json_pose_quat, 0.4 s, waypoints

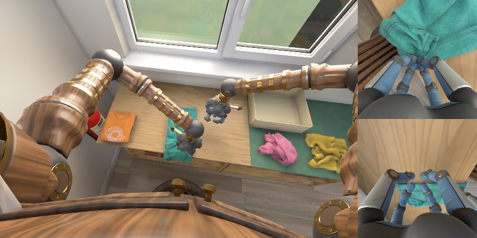R 592 -118 939, 0 9 -100, -71 71 7, 26, tips 0 -23 179, 22 0 179, 0 22 179, -23 0 179. L 393 10 883, 0 9 -100, 94 33 3, 0, tips 0 7 178, 13 -2 180, 0 -11 180, -13 -2 182. Base. Camera 102 9 1789, 46 7 -88, 15 -99 0
{"right": {"position": [0.592, -0.118, 0.939], "rotation": [0.017, -0.381, 0.923, 0.043], "gripper": 0.026, "thumb": [0.000, -0.023, 0.179], "index": [0.022, 0.000, 0.179], "middle": [0.000, 0.022, 0.179], "ring": [-0.023, 0.000, 0.179]}, "left": {"position": [0.393, 0.010, 0.883], "rotation": [0.024, -0.576, -0.816, -0.036], "gripper": 0.000, "thumb": [0.000, 0.007, 0.178], "index": [0.013, -0.002, 0.180], "middle": [0.000, -0.011, 0.180], "ring": [-0.013, -0.002, 0.182]}, "base": [0.000, 0.000, 0.000]}

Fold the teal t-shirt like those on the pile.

{"right": {"position": [0.599, -0.115, 0.937], "gripper": 0.037, "thumb": [0.000, -0.029, 0.179], "index": [0.028, 0.000, 0.179], "middle": [0.000, 0.028, 0.179], "ring": [-0.029, 0.000, 0.179]}, "left": {"position": [0.399, 0.020, 0.904], "rotation": [0.012, -0.560, -0.828, -0.021], "gripper": 0.030, "thumb": [0.000, 0.028, 0.179], "index": [0.028, -0.002, 0.179], "middle": [-0.001, -0.029, 0.180], "ring": [-0.028, -0.002, 0.179]}}
